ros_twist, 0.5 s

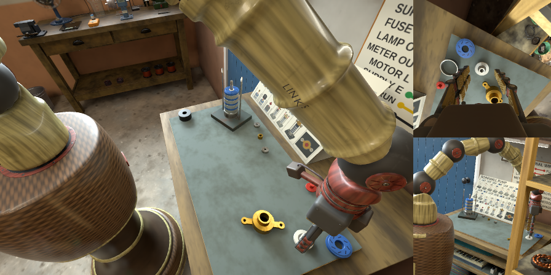R 468 -551 70, 1 0 -100, -99 -15 -1, 65. Base. Camera 218 -561 555, 36 59 -72, 81 -58 -8

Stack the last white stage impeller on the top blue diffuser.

twist: {linear: {x: 0.001, y: 0.004, z: -0.039}, angular: {x: 0.01, y: 0.01, z: -0.21}}
gripper: {position: 0.030}
cmd_vel: {linear: {x: 0.000, y: 0.000}, angular: {z: 0.000}}
